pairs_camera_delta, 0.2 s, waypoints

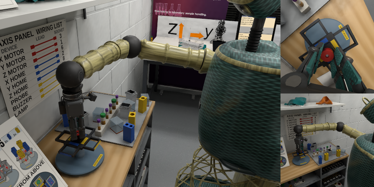R -234 141 809, -4 88 47, 37 45 -81, 29. Camera 653, 3 -88 -48

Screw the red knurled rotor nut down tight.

position x=+0 y=+1 z=-1 rotation rx=-0.9 ry=+22.8 rz=+12.4 grip=-6
